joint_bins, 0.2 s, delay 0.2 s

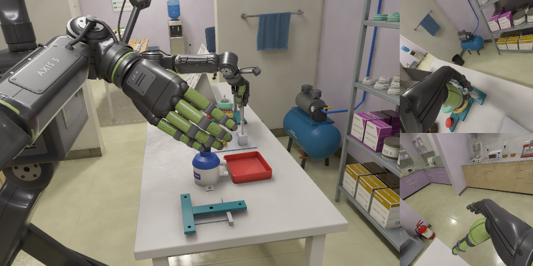R joints 92 80 -60 142 54 -106 141, 418 -345 328, 73 18 -66, 24 -97 0, 96, tips 15 -12 123, 21 106 124, 4 106 125, -13 107 122, -28 104 102. L joints 77 36 -75 63 37 -86 81, 654 368 92, 2 6 -100, -57 -82 -6, 7, tips 9 -34 124, 24 -50 124, 10 -62 126, -9 -39 66, -20 -38 59. Torso joints 436. Base. Camera 355 -784 497, 9 91 -41, 99 -13 -6

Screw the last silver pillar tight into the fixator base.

128 128 128 128 128 128 128 255 128 128 128 128 128 128 128 128 128 128 128 128 128 128 128 128 128 128 127 128 128 128 44 130 130 128 129 126 128 126 127 128 128 128 128 128 128 128 128 128 128 128
